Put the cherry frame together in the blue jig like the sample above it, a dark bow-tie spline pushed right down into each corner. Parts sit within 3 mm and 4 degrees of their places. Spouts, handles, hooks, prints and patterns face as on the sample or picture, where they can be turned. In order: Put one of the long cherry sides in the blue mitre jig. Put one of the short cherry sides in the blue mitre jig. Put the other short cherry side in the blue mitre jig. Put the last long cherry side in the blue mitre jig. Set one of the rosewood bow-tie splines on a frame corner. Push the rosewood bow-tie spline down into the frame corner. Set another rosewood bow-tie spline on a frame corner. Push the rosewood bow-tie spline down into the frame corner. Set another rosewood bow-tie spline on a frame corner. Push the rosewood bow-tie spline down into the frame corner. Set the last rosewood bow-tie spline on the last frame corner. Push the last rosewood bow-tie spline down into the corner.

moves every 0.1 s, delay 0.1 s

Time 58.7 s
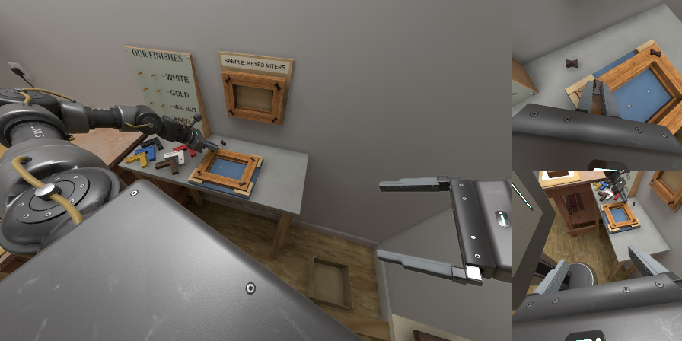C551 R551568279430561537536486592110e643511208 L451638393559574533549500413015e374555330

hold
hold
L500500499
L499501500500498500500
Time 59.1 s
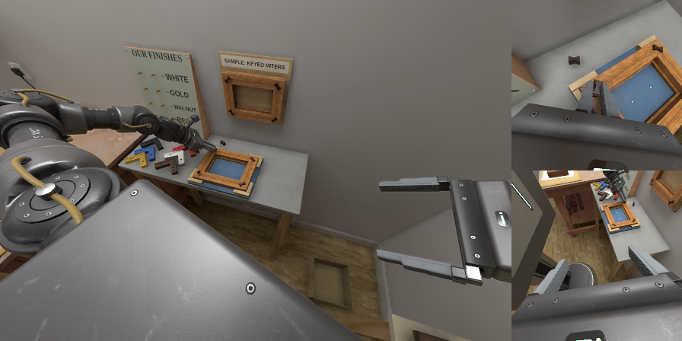C551 R551568279430561537536486592110e642511208 L450639393559574532548500412015e373555329

L499503500
L499503500
L500504500
L500504500
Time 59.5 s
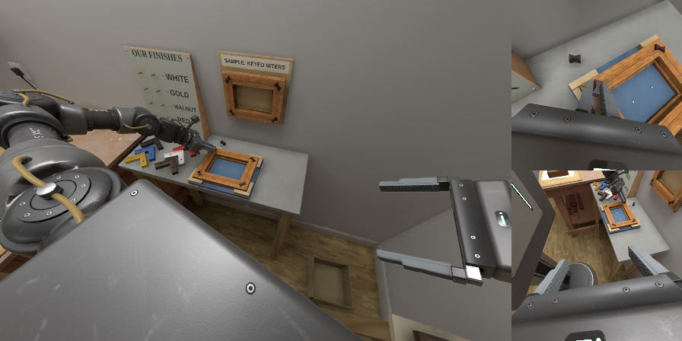C551 R551568279430561537536486592110e642511208 L450640393558574533550500413015e374555329

L500504500
L500505500
hold
hold
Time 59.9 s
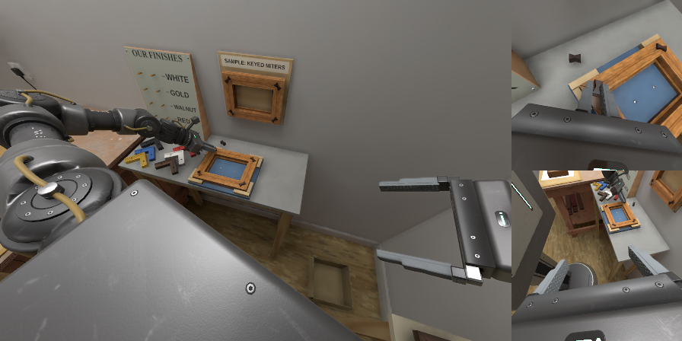C551 R551568279430561537536486592110e642511208 L450641393559574534550500413015e374555330

hold
L500506499
L500508499
L500510499
L500510499
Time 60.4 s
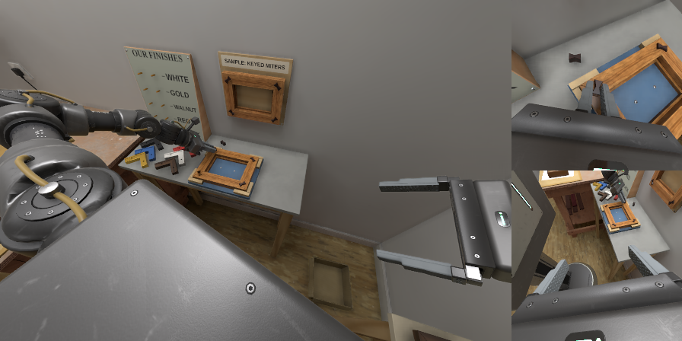C551 R551568279430561537536486592110e642511208 L450641393559573534550501413015e374555330

hold
hold
L500505499
L500501499498500502511
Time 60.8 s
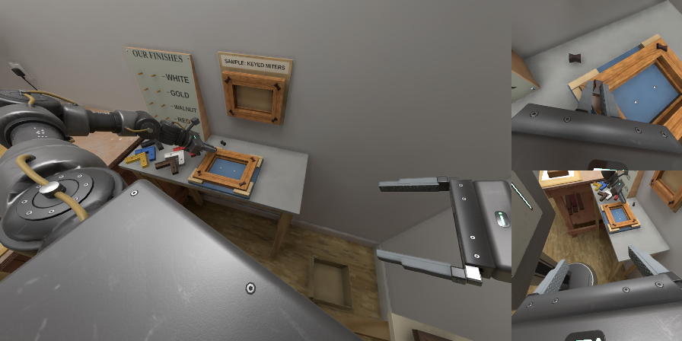C551 R551568279430561537536486592110e642511209 L450641394559573535550501413015e374555331

L500500499
hold
L500500499500501500500
L501498499
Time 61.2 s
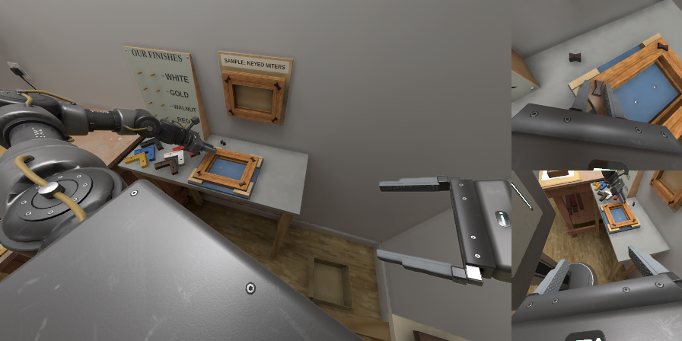C551 R551568279430561537536486592110e642511208 L450641393558574534550500413026e374555329

L501490501
L502481502
L502484501
L503492501
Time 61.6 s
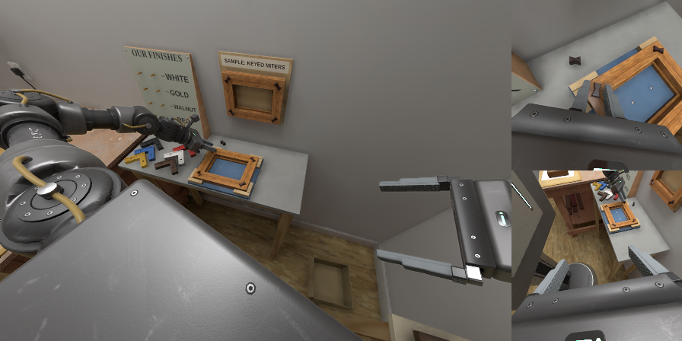C551 R551568279430561537536486592110e642511208 L450637393558574533549500413026e373555328

hold
hold
L500500500500500500474
hold
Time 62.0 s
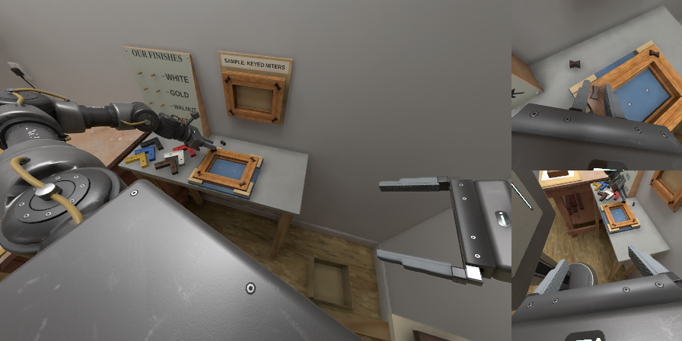C551 R551568279430561537536486592110e642511208 L451635393558574533549500413026e373554328

hold
hold
hold
hold
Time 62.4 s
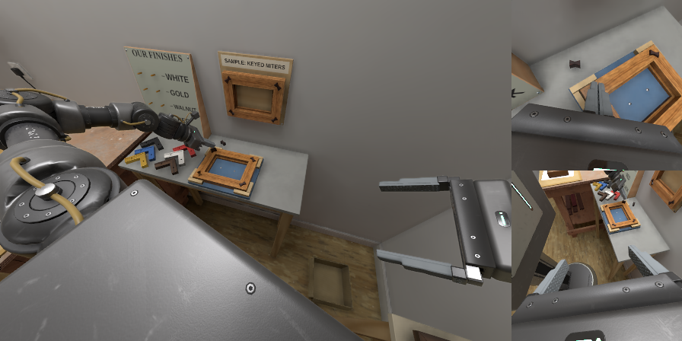C551 R551568279430561537536486592110e642511208 L451635393558574533549500413000e373554328

hold
L500503500
L500507500
L500511500
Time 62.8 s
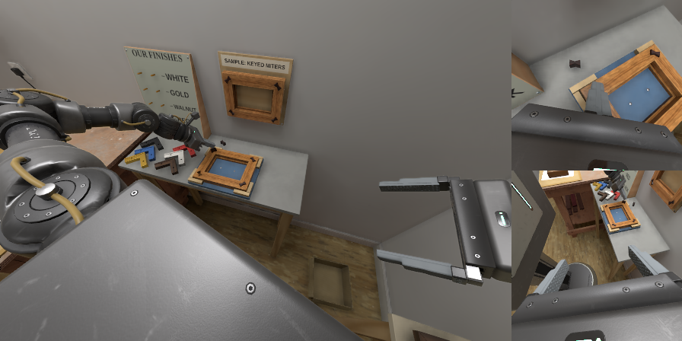C551 R551568279430561537536486592110e642511208 L451636393558574533549500413000e373554329

L500513499
L499514499
L499517500
L499516500
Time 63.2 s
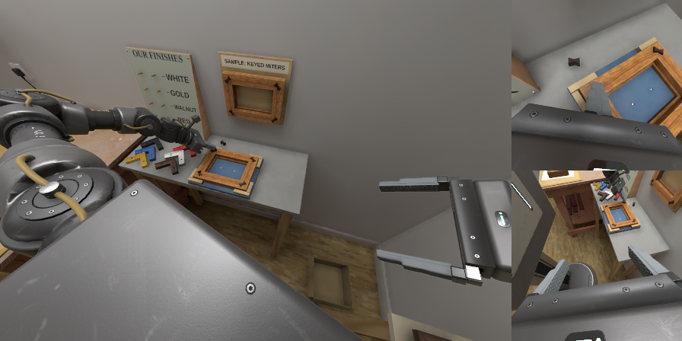C551 R551568279430561537536486592110e642511209 L451639394559573534549501413000e374555331

L499512500498500501500
hold
hold
L499502499
L500495500498499502540
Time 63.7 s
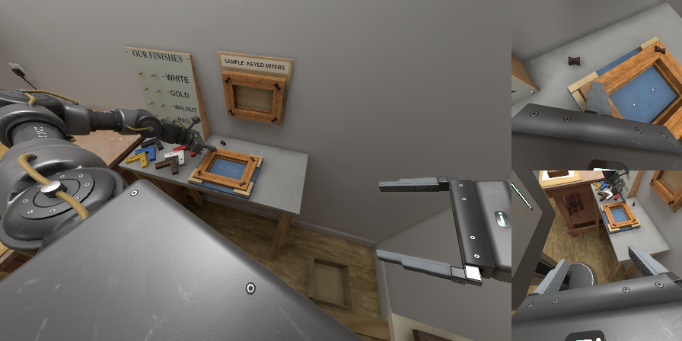C551 R551568279430561537536486592110e642511209 L451640394559573534550501413000e374555331

L501492508499496501500
L503492517500493500500
L504497525500490501500
L506500531500488501500e516498519
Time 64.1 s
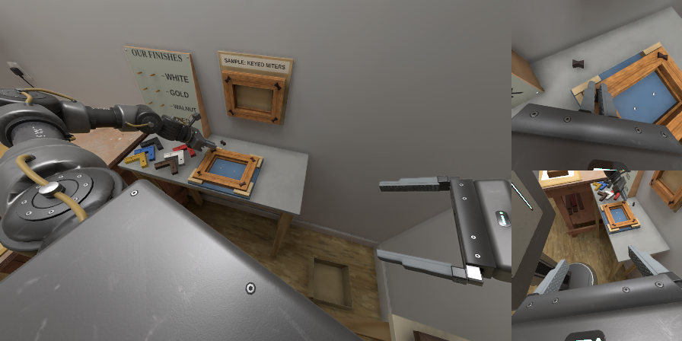C551 R551568279430561537536486592110e642510208 L451638397556574536554500416016e375555331

L505504529500489501500e517497520
L504507523500491500500
L501505512500494500500
hold
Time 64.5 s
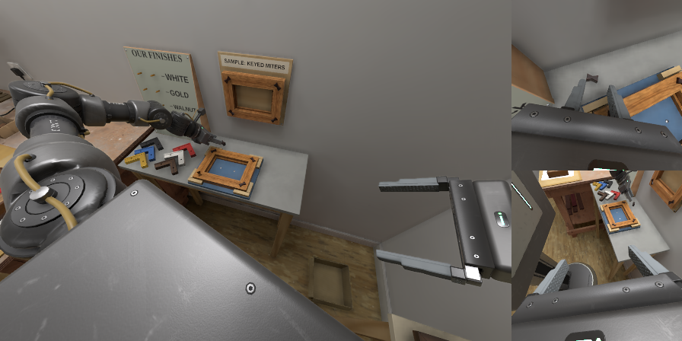C551 R551568279430561537536486592110e642511208 L453639408550575544566500425040e382554338

L500499499
hold
L502502501
L507511506
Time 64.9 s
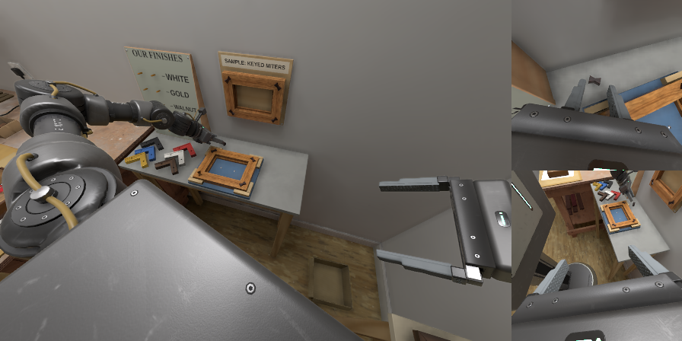C551 R551568279430561537536486592110e642511208 L453640409549575545568500427040e383555339

L512519511500499500500
L512519512
L509514509
L504507504
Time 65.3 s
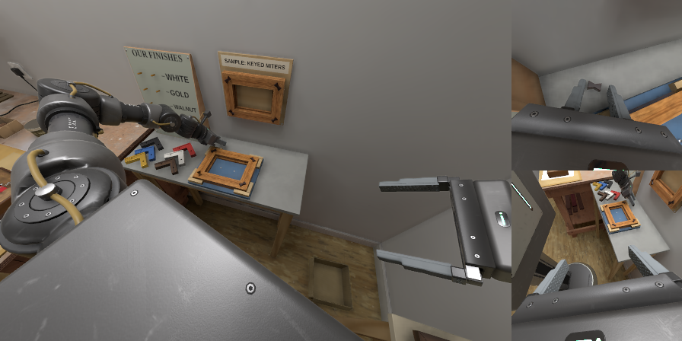C551 R551568279430561537536486592110e642511208 L457646413548575545569500427040e388557344

hold
hold
L500500500500500500460
hold
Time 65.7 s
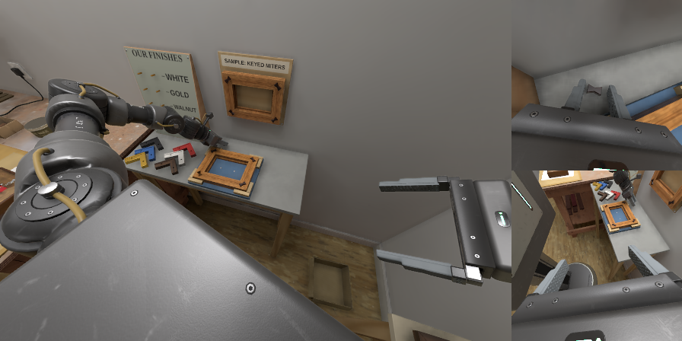C551 R551568279430561537536486592110e642511208 L458648414548575546569500427040e390558345

hold
hold
L500498499
L500489499
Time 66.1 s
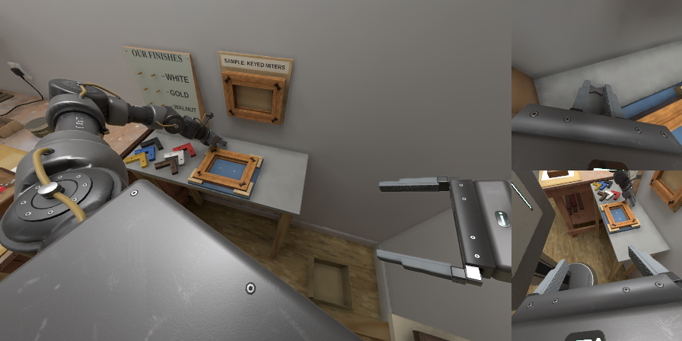C551 R551568279430561537536486592110e642511208 L458648414548575546569500427025e390558345

L499479498
L496476489500502500500
L492478477500504500500
L488485464500506500500
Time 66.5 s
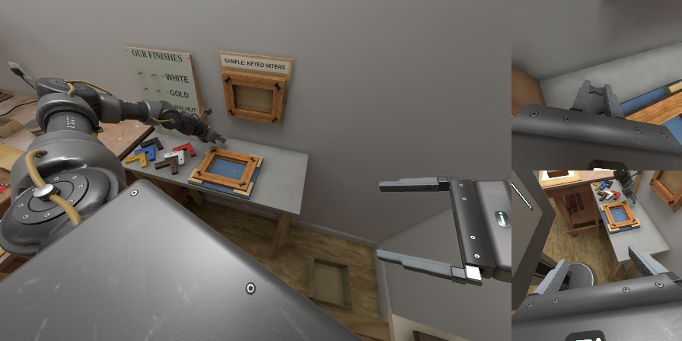C551 R551568279430561537536486592110e642511208 L457641412549575545568500427025e386555342

L485491454500507500500
L484496450499506500500
L484498450499506500500
L484499450500507500500
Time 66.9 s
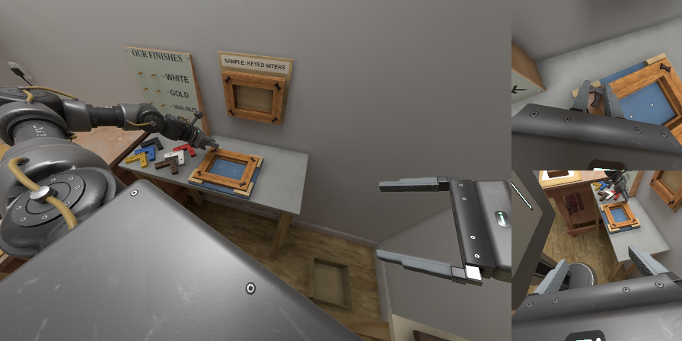C551 R551568279430561537536486592110e642511208 L452636394552575541562500421025e374554330

L484500450500507500500
L484501449499507499500e477503458
L484502451499507499500
L487502460500506500500
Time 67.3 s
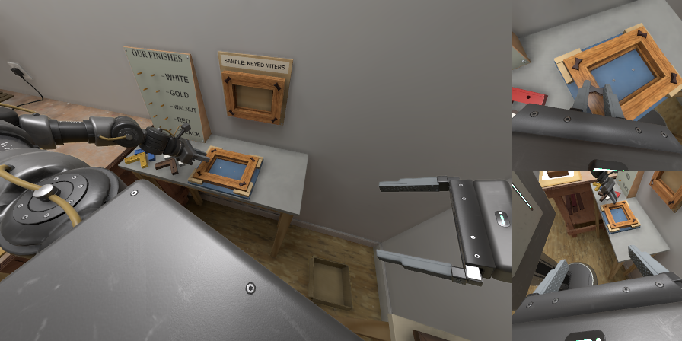C551 R551568279430561537536486592110e642511208 L445636373556575536554500416025e363555313

L490504470500505500500
L495503484
hold
hold
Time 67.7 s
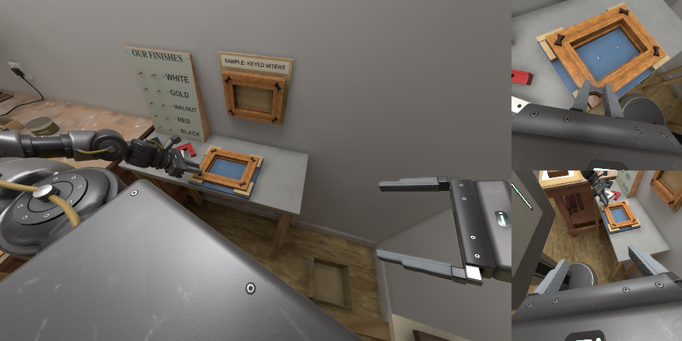C551 R551568279430561537536486592110e642511208 L441637360559574532548500412025e359554302

hold
L500502500
L500504499
L500505499
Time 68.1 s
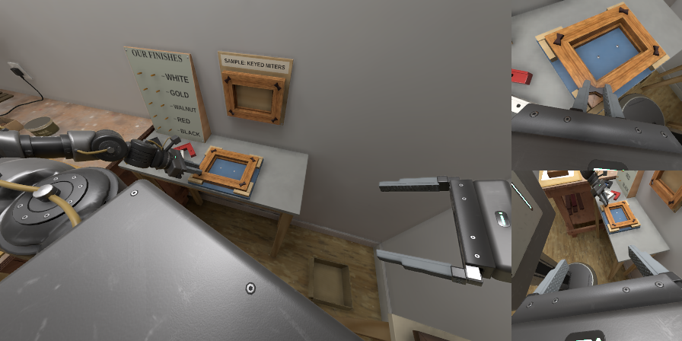C551 R551568279430561537536486592110e642511208 L441638360559575532548500412025e359554302

L500505500
L500507500
L499509500
hold
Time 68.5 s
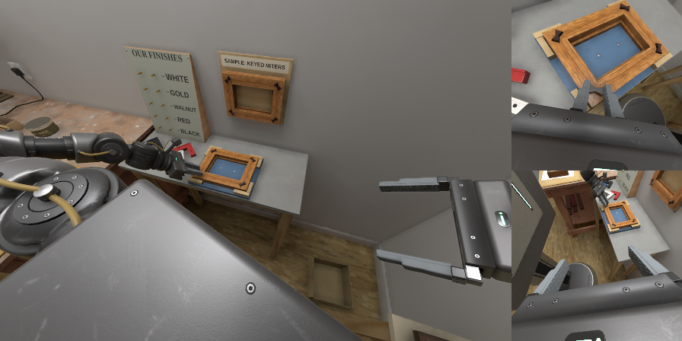C551 R551568279430561537536486592110e642511208 L441640360559574532548500412025e359554303

L499505500499500501500
hold
hold
L500500501500500500500
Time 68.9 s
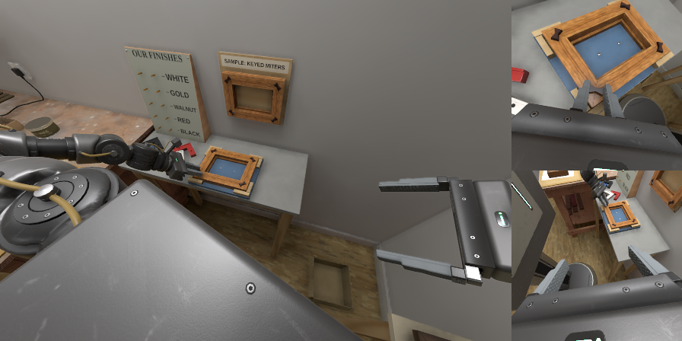C551 R551568279430561537536486592110e642511208 L441640360559574532548500412025e359554304

hold
hold
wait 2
L500501500500500500510
hold
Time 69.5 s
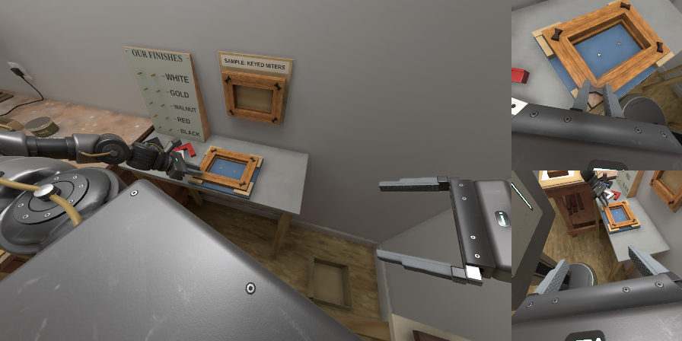C551 R551568279430561537536486592110e642511208 L441640360559574532548500412025e359554304

hold
hold
hold
hold
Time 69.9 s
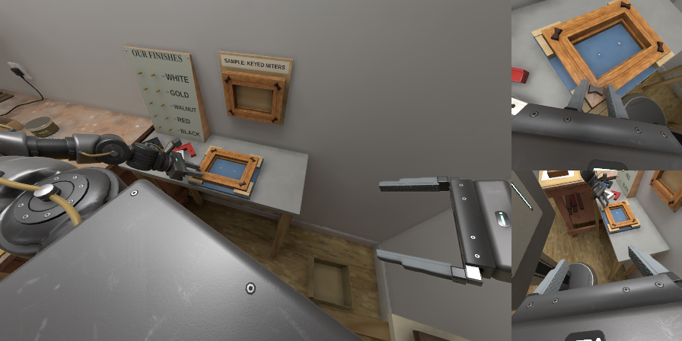C551 R551568279430561537536486592110e642511208 L441641360559574532548500412035e359554304

L500497500
L500492499500500501500
L500489499
L501491500
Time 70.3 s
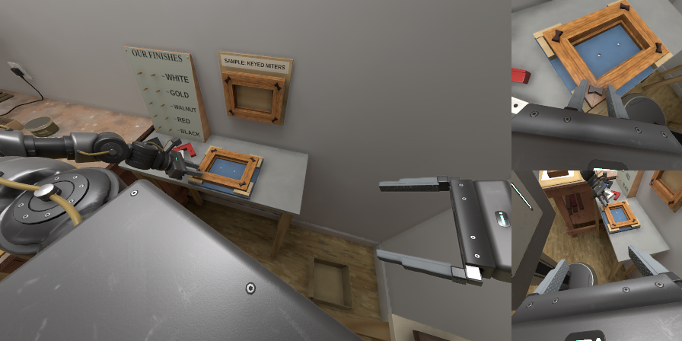C551 R551568279430561537536486592110e642511208 L441639360558575532548500412035e359554303

hold
hold
L500500500499500500465
hold
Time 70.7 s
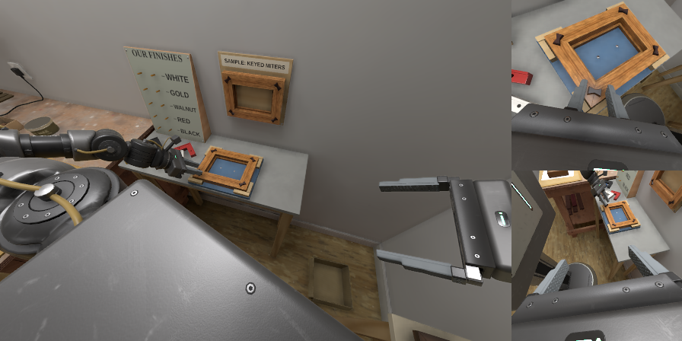C551 R551568279430561537536486592110e642511208 L441637360558575532548500412035e359554302

hold
hold
hold
hold
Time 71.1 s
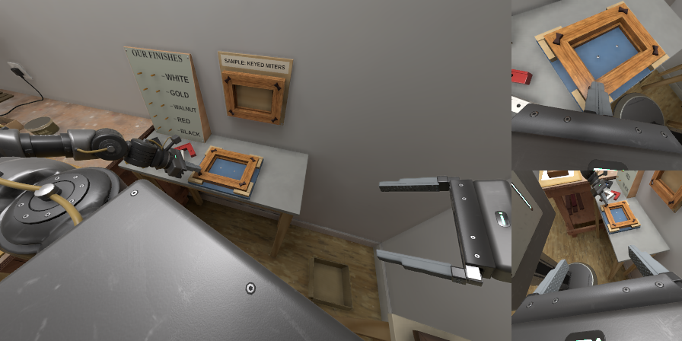C551 R551568279430561537536486592110e642511208 L441637360558575531548500412000e359554303

hold
L500502500
L500505500
L500509500
L500512500
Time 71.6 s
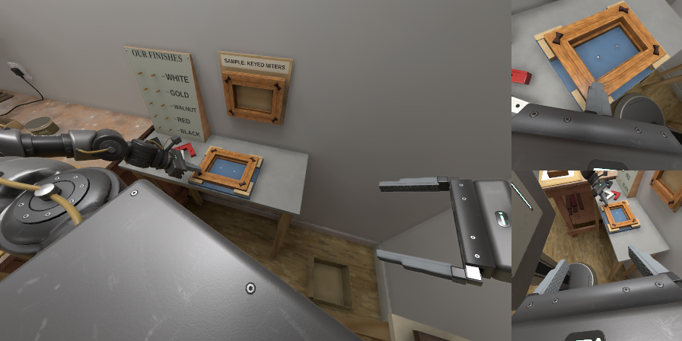C551 R551568279430561537536486592110e642511208 L441638360558575531548500412000e359554303

L499515499
L499518499
L498517500
L497516499
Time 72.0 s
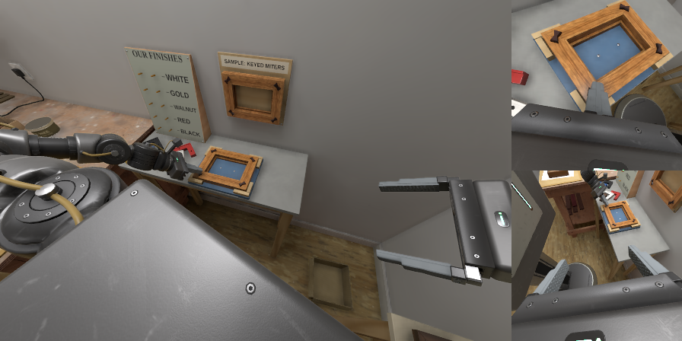C551 R551568279430561537536486592110e642511209 L441640361559574533548500412000e359554306

hold
hold
L497504499
L496493499497500503540
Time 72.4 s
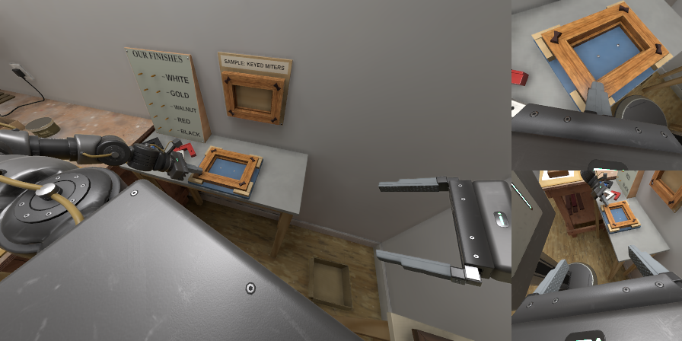C551 R551568279430561537536486592110e642511209 L441640361560573533548501412000e359554306

L492487497499500502540e494499484
L486483492500500500540
L477480486500500500540
L472477484500500500540
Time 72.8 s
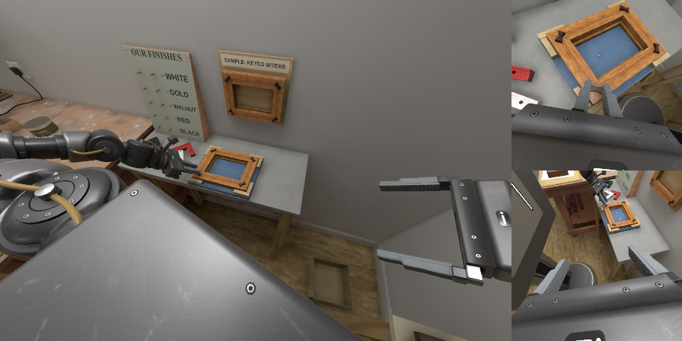C552 R551568279430561537536486592110e642510207 L438636358558575532548500412029e358553298

L470476485500500500527
L470478486e494489461
L474481488e496491467
L481486491e499493478
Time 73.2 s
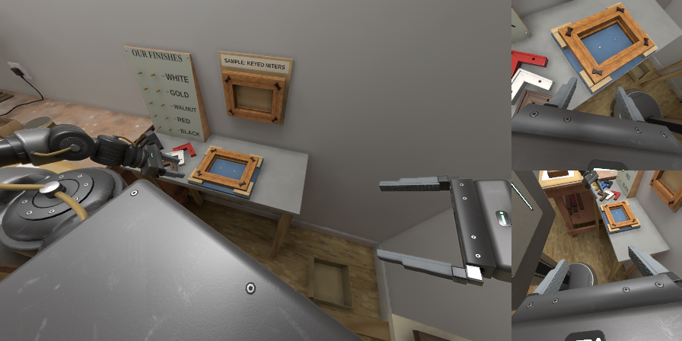C551 R551568279430561537536486592110e642511208 L426626352558575532548500412070e354549281

L490492495
hold
hold
hold
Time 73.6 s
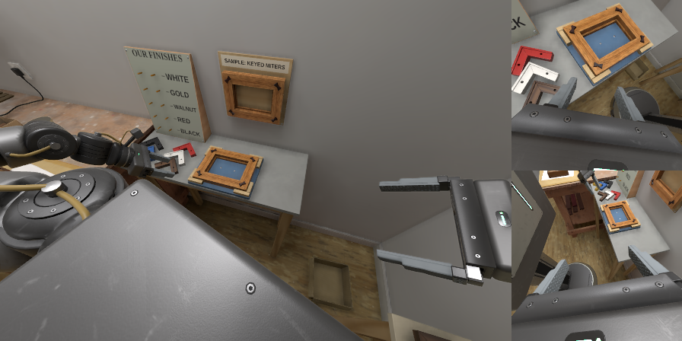C551 R551568279430561537536486592110e642510208 L421622350558575532548500412070e353546275

hold
hold
hold
L500500500
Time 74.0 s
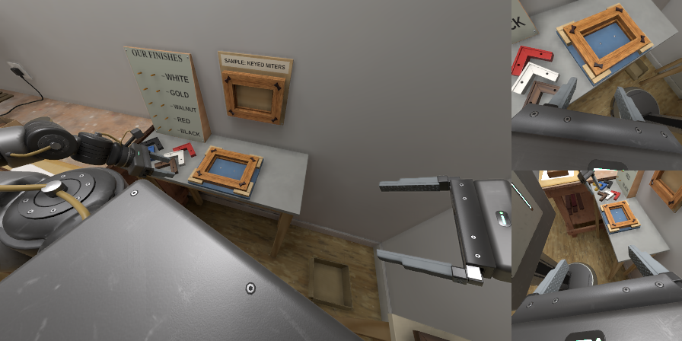C551 R551568279430561537536486592110e642510208 L421622350558575532548500412070e353546275

hold
hold
hold
hold
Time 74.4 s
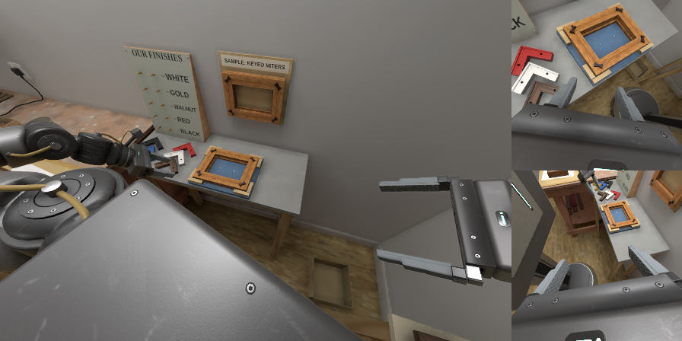C551 R551568279430561537536486592110e642511208 L421622350558575532548500412070e353546275

hold
hold
hold
